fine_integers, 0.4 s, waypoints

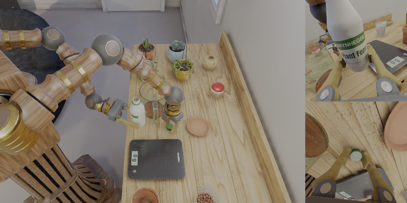R 511 -367 877, 0 1 -100, -5 -100 -1, 28. L 400 -291 971, 37 -92 -8, -93 -37 0, 50. Camera 74 -686 1710, 45 44 -78, 70 -72 0
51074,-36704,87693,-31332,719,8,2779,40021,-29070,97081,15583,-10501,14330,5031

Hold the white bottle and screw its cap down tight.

50488,-36241,101688,-30704,-6474,-45,0,40025,-29078,97093,15583,-10499,14332,4618
